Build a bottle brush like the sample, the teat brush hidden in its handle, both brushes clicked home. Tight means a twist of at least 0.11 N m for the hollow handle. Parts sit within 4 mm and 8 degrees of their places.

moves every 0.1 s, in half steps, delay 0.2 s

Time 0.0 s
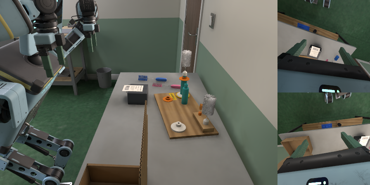C528 R427560410500600500497500600110e378532358 L438568508500600501497499600110e415550573

hold
R500494500 L500494500
R497482499e501486497 L497482499e497482499
R496466501e501470497 L497466499e493464500
R497454499e498460501 L497452499e491456497
R500448500e499460506 L500448500e493456493
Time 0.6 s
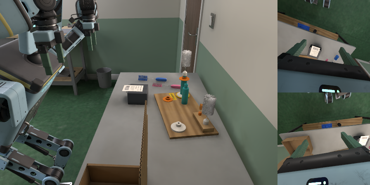C528 R427557410500600500497500600110e378531358 L438565508500600500497500600110e415548572

R501452502e498460504 L500452500e494458495
R500458500499500498500e498460501 L500460500e493460497
R502460499e498462501 L501460502e492458498
R502462499e498462501 L503462501e493460497
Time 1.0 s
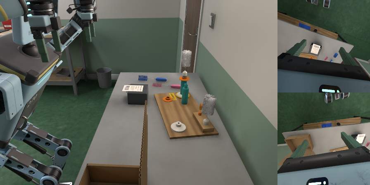C528 R426546410500600500497500600110e378522359 L437554508500600500497500600110e413538571

R503466501501500502500e498462501 L502466499e494462499
R503476501e501464497 L503476501e497468502
R503490501e503482498
hold
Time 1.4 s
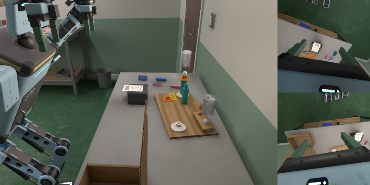C528 R427538410500600500497500600110e378514359 L438546508500600501497499600110e411530571

hold
hold
hold
hold
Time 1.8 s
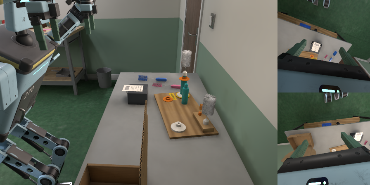C528 R427537410500600500497500600110e378512359 L438546508500600501497499600110e411528571

B501498500
B503495499
B506491498
L502500496 B509488497
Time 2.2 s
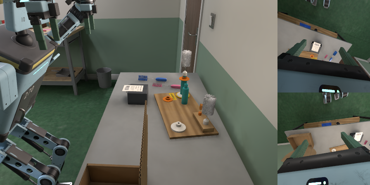C528 R427537409500600500497500600110e378511358 L438546507500600500497500600110e412528570

B511484497
B512481497
B514478496
B517475495
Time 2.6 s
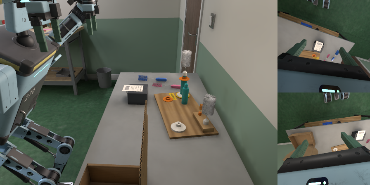C528 R432537402500600500498500600110e382511351 L443546500500600500498500600110e418528563

B519472494
B520470494
B521468494
B522466494
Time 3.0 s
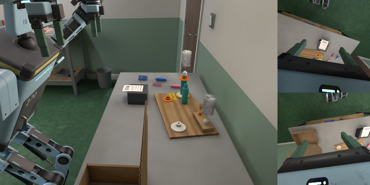C528 R438537390500600500500500600110e387511342 L451546488500600500500500600110e425528553

B523464493
B524463493
B525462493
B525462493
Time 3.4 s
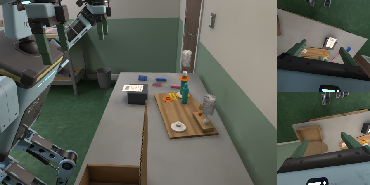C528 R448537371500600500502500600110e396511322 L463546468500600500502500600110e440528532

B525461492
B525461492
B525462493
B525463493
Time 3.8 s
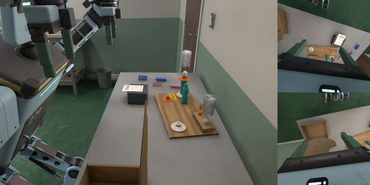C528 R456537354500600500504500600110e402511308 L473546451500600500504500600110e449528518

B524464493
B522466493
B521468494
B520470494
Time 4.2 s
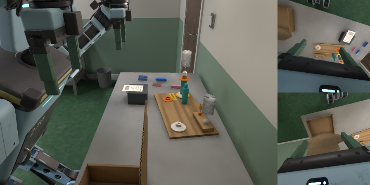C528 R465537333500600500506500600110e412511286 L485546430500600501506499600110e464528495

B519472495
B517474495
B515477496
B513481496
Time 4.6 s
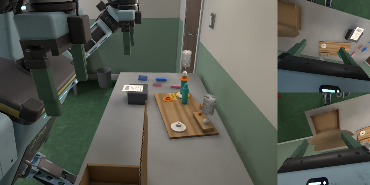C528 R471537320500600500508500600110e416511276 L492546416500600501508499600110e471528484

B511484497
B508487498
B506491498
B504494498
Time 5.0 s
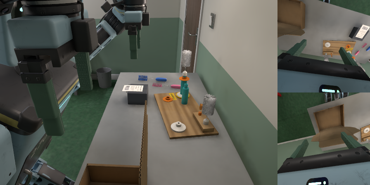C528 R475537311500600500509500600110e420511266 L497546407500600501509499600110e478528473

hold
hold
hold
hold
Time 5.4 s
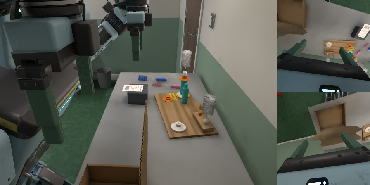C528 R476537308500600500509500600110e421511263 L498546404500600501509499600110e480528470

hold
hold
L520518511499506498492
L540540526496514498480
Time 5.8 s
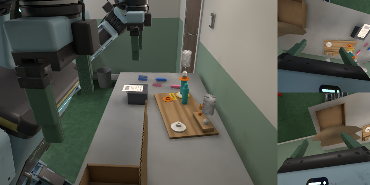C528 R476537308500600500509500600110e421511263 L498546404500600501509499600110e480528470

L556556536495520496500
L567564541495524496481
L571568544494528495500
L571568544493532493485e506552537
